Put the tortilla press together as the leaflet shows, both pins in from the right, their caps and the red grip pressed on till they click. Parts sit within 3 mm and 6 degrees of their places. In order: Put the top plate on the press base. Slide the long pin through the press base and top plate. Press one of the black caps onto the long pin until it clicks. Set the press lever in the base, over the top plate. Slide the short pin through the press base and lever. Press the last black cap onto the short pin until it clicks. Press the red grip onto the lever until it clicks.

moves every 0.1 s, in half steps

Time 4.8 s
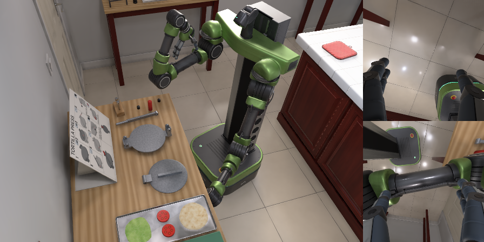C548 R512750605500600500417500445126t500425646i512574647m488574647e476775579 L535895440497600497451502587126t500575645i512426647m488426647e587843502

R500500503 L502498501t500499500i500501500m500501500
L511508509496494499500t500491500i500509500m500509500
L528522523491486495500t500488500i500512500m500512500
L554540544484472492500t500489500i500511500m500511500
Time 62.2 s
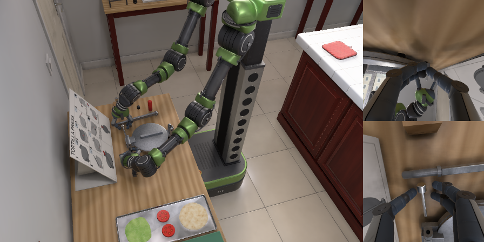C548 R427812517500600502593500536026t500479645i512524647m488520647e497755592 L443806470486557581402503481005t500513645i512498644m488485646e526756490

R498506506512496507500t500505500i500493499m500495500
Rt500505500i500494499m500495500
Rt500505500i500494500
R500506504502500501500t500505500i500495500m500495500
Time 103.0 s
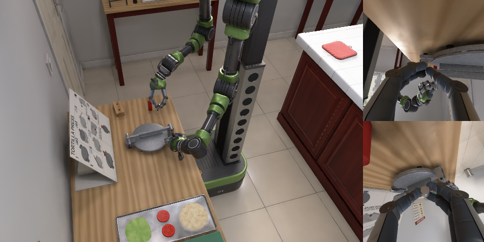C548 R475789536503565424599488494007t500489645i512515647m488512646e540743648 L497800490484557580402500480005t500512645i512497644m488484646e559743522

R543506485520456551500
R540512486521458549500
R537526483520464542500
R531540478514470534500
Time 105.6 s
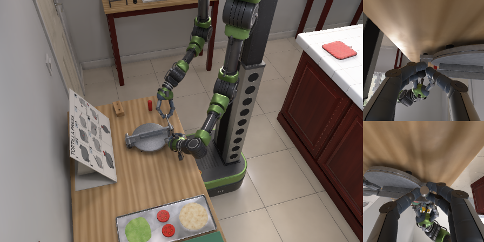C548 R485800528504572431594521526007t500488646i512514646m488511646e537743646 L497800490484557580402500480005t500512645i512497644m488484646e559743522

R501500498499498502500
R502500494
R504500491
R505500489
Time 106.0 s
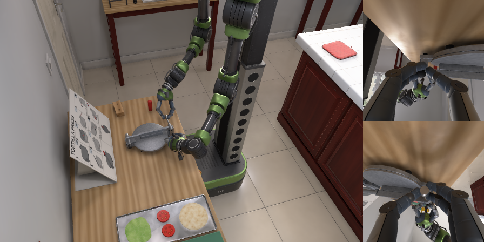C548 R485800526504572431594521527007t500488646i512514646m488511646e536743645 L497800490484557580402500480005t500512645i512497644m488484646e559743522

R505498487
R508498486
R509498484
R507498488
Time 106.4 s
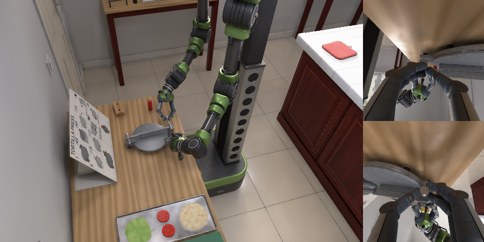C548 R486800523504572431594521527007t500488646i512514646m488511646e535743644 L497800490484557580402500480005t500512645i512497644m488484646e559743522

hold
hold
hold
R497500512
R495500524501502498500
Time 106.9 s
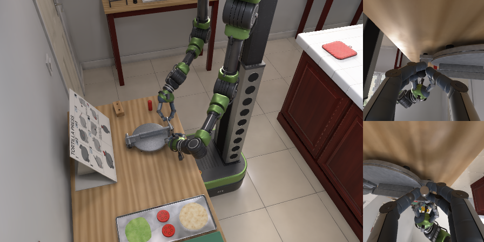C548 R486800523504572431594521527007t500488646i512514646m488511646e535744643 L497800490484557580402500480005t500512645i512497644m488484646e559743522

R492500531
R494498532
hold
R499498508
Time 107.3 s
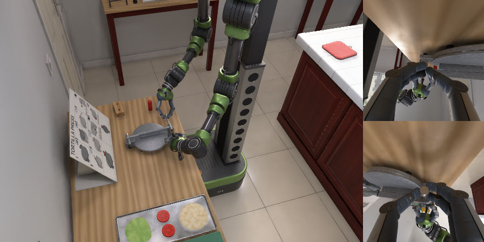C548 R485800527504572431594520527007t500488646i512514646m488511646e537743646 L497800490484557580402500480005t500512645i512497644m488484646e559743522

R502498496
R504500491
R507498488
R508498486
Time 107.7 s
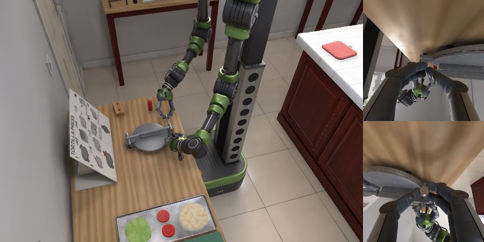C548 R485800527504572431594520526007t500488646i512514646m488511646e536743645 L497800490484557580402500480005t500512645i512497644m488484646e559743522

R509498484
R508498481
hold
hold
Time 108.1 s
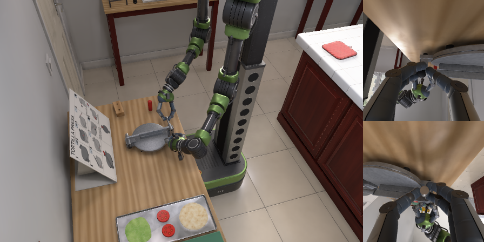C548 R486800523504572431594521526007t500488646i512514646m488511646e535744643 L497800490484557580402500480005t500512645i512497644m488484646e559743522

R503500499
hold
hold
R507498488
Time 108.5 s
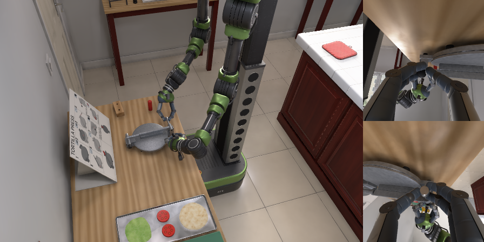C548 R486800523504572431594520526007t500488646i512514646m488511646e535744643 L497800490484557580402500480005t500512645i512497644m488484646e559743522

R511498472t500511496i500489496m500492497
R511498472t500504499i500496499m500497499
R509500484t500499500i500501500m500501500
R505500498t500498500i500502500m500502500
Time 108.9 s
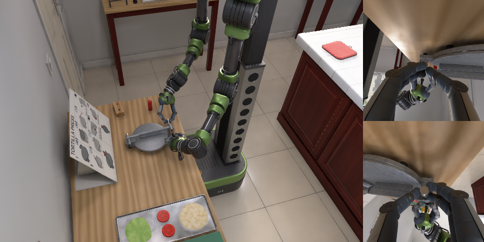C548 R487800519504572431594521526009t500486646i512515646m488512646e534744640 L497800490484557580402500480005t500512645i512497644m488484646e559743522

R505500504502500501500t500497500i500503500m500503500
R503498508509500499500t500496500i500504500m500504500
R500498511520500499500t500490499i500509500m500510500
R497496514535500499500t500492499i500506500
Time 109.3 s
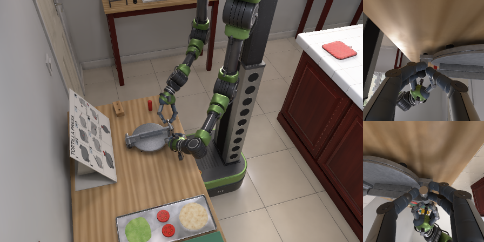C548 R488801520504576435594519527020t500481646i512519646m488517646e533744639 L497800490484557580402500480005t500512645i512497644m488484646e559743522

R495496517546498499500
R494496519553498498500
R494494521557498497500
R495494522555498498500
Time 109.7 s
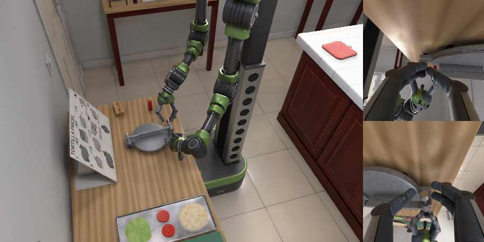C548 R486801522505589455594511531030t500476645i512523647m488523646e531744632 L497800490484557580402500480005t500512645i512497644m488484646e559743522

R492494519550498499500
R477498508538498498500
R464498494524500499500
R469498481
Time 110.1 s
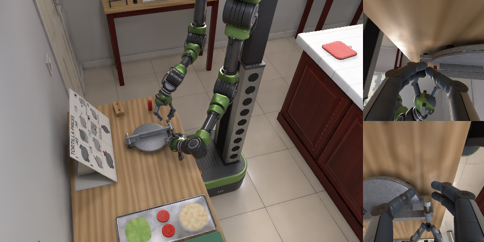C548 R484800525506598481594501534030t500476645i512523647m488523646e527743622 L497800490484557580402500480005t500512645i512497644m488484646e559743522

R486498471
R503498467
R511498468
R509498478
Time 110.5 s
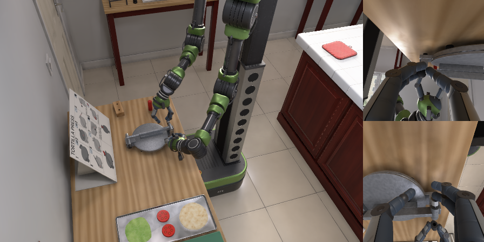C548 R481800519506598484594500534030t500476645i512523647m488523646e525741616 L497800490484557580402500480005t500512645i512497644m488484646e559743523

R506498490
hold
hold
L499502508
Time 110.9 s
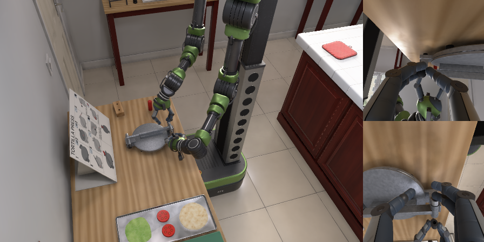C548 R482800518506598484594500534030t500476645i512523647m488523646e524741615 L497800490484557580402500480005t500512645i512497644m488484646e559743523

R502498501500500500500 L497504512502500501500
L496506516
L496506516
Rm500499501 L496504516
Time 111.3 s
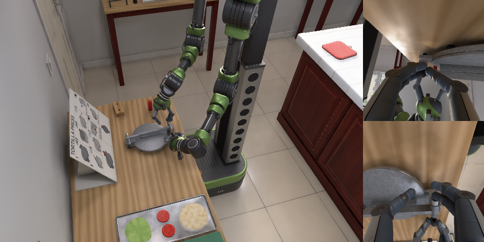C548 R482800518506599484594500534030t500476645i512523647m488523646e524741614 L496801492484556581402500480005t500512645i512497644m488484646e560743523

L497502514
L497500514
L497498514
L498498516
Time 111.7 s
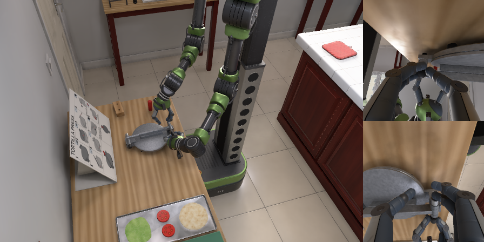C548 R482800518506599484594500534030t500476645i512523647m488523647e524741614 L495802494483556581402500480005t500512645i512497644m488484646e560744524

Rm500500499 L498498516
L498500516
L497498514
L498498510
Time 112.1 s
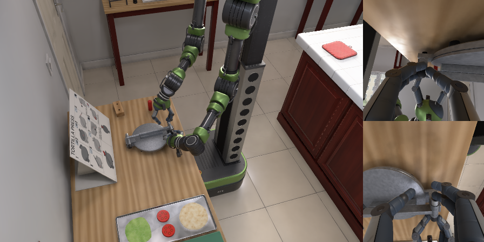C548 R482800518506599484594500534030t500476645i512523647m488523646e524741614 L494802496484556581402500480005t500512645i512497644m488484646e561744526

hold
hold
Lt500493498i500501500m500510497
Lt500491497i500502499m500511497
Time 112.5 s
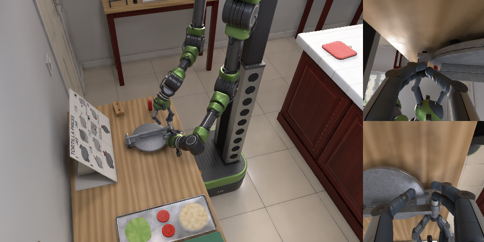C548 R482800518506599484594500534030t500476645i512523647m488523646e524741614 L494802496483556581402500480004t500512645i512498644m488484646e561744526

hold
Lt500497499i500501500m500505499
L503500503t500502500i500499500m500501499
Lt500503500i500497500m500499499
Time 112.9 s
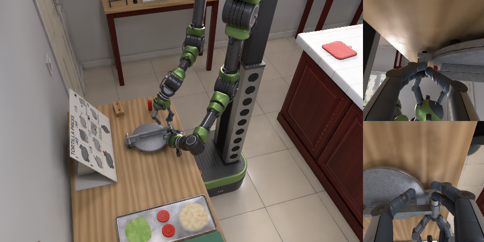C548 R482800518506599484594500534030t500476645i512523647m488523646e524741614 L494802496483556581402500480005t500512645i512498644m488482647e561744526

Lt500504500i500495500m500498499
Lt500504500i500494501m500497500
Lt500510500i500484502m500491500
Li500484502m500494500
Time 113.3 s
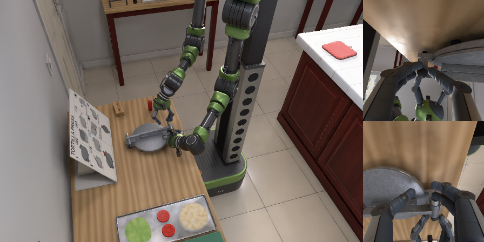C548 R482800518506599484594500534030t500476645i512523647m488523646e524741614 L494802497484556581402500480021t500520645i512487645m488477646e561744526

Lm500498500
Li500493501
Rm500500501 Lm500502500
hold
L504498502
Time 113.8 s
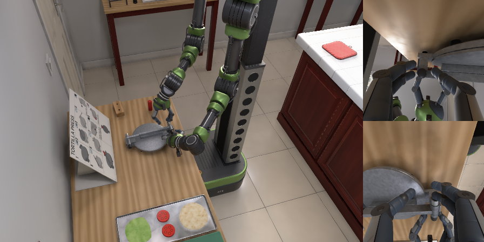C548 R482800518506599484594500534030t500476645i512523647m488523647e524741614 L494802497483556581402500480029t500524645i512478647m488477646e561744526

L504496502494502500500i500499500
L504494500484502498500
L503492497467506495500
R501500503m500499499 L502490494455508495500
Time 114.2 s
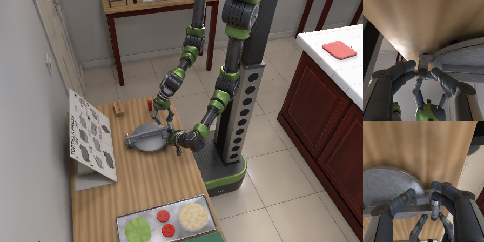C548 R482800518506599484594500534030t500476645i512523647m488523647e524741614 L495801496486566574402499482030t500524645i512477647m488477646e562744529

L501488492442510494500
L501488492434512493500
L501488492430512491500
L501488492433512490500
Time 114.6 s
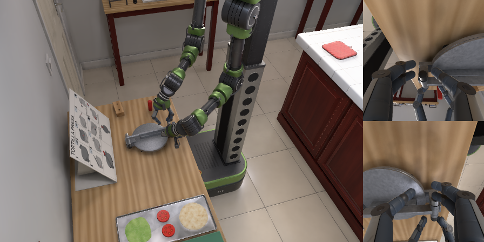C548 R482800518506598484594500534030t500476645i512523647m488523646e524741614 L495800493494589545401499490030t500524645i512477647m488477646e568743537

L497490492440510493500
L490492494450510495500
L477500497467506497500
L466506504
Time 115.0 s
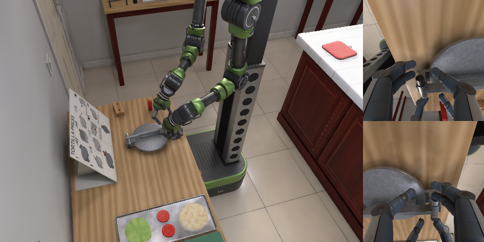C548 R482800518506598484594500534030t500476645i512523647m488523646e524741614 L493800491499598519400500495030t500524645i512477647m488477646e574743541

R503500497 L466508510
R503500493 L477504514
R506500490 L489500517500500500500
R509500484m500500501 L494500519
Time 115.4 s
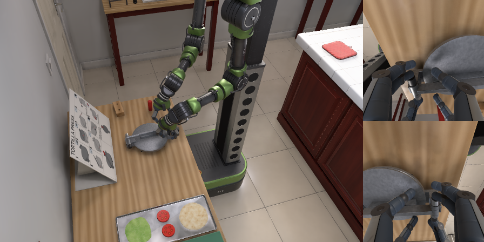C548 R482801518506599484594500534030t500476645i512523647m488523646e524741614 L489800492499598517400500495031t500524645i512477647m488474647e573743539

R509500478 L497502523
R511500472 L497502524m500506500
R510498470 L498504527
R512498466 L498504527m500510499
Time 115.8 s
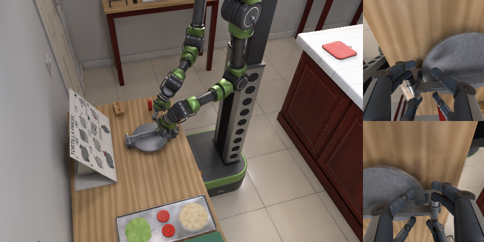C548 R482801517506599486593499536030t500476645i512523647m488522645e524740613 L488800493500599515400500497034t500524645i512477647m488469648e573743538

Rm500502502 L500506528m500512498
Lm500514498
Lm500516498
Lm500517497
Rm500502503 Lm500519497
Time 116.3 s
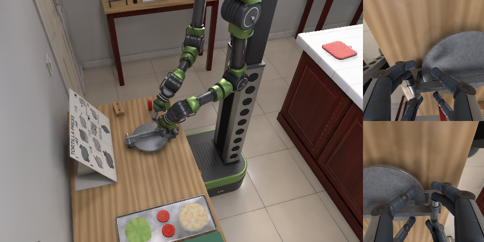C548 R482801517506599487593499537030t500476645i512523647m488523645e524740612 L488800493500599515400500499034t500524645i512477647m488469647e573743538

Lm500520496
R509496484 L506500511m500521496
R501492509 L513494490t500504500i500497500m500519496
R495466522494510500500m500502503 L509464482503494503500m500518496
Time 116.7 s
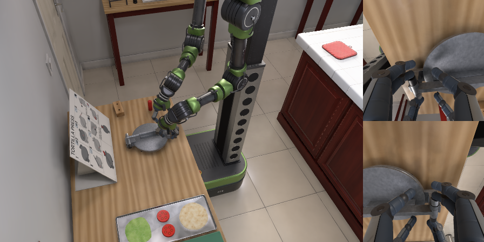C548 R482801517507599485593499537030t500476645i512523647m488523647e524741613 L489800493500599517400500498032t500525645i512477647m488475647e573743538

R489432532494512498500t500499500i500501500m500503502 L501428481500500506500i500497500m500514496
R482422540489526491500 L496422488497502507500m500503499
R476438544480544481500m500500499 L500448496m500490502
R470466548471560471500m500499498 Lm500487503
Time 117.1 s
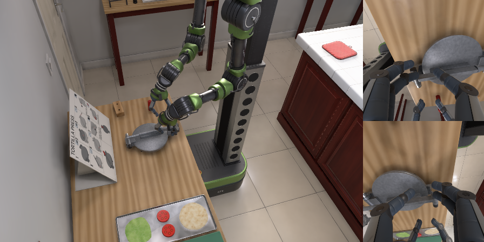C548 R479789523510596475598495520033t500475645i512524647m488525648e525742619 L489789490496599516400497499033t500528645i512474647m488482645e572743538

R466482547466568467500 Lm500489502
R466492547464570466500
R467494545464572466500
R467494545466572467500
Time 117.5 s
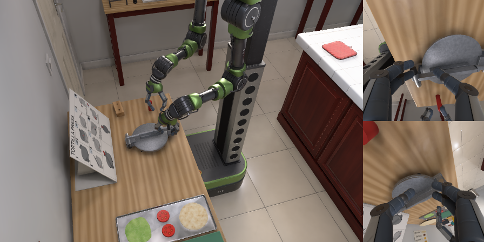C548 R473787530513586450595475482032t500475645i512524647m488524647e527743628 L488789490497599516400497498037t500528645i512474647m488474646e572743538

R467492545466572467500
R467494545464572466500
R469494544464572466500
R469494544464572466500 L499498502497502501500
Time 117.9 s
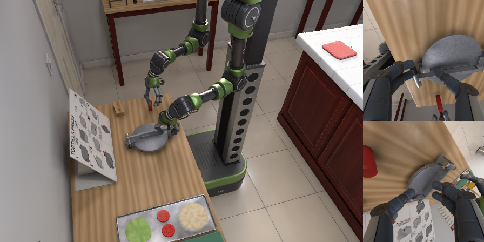C548 R468786537505573432577454456032t500475645i512524647m488524647e531744635 L489789490497599516400497498037t500528645i512474647m488474646e572743538

R470494542464572466500 L497494503497504503500
R470494542464572466500 L478476513490516513500
R470492542463572468500 L453454526482534527500
R470492542466572467500 L432436539475548541500
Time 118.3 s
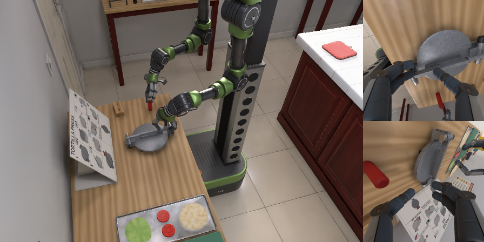C548 R461785544483556419537428442032t500475645i512524647m488524647e536744641 L483784492489599510401488511037t500528645i512474647m488474646e573743538

R470492542466572467500 L423430546470554548500
R471492540464572466500 L428434549472550547500
R472494538464572466500 L436442545476542542500
R470492537464572466500 L450452538482534534500
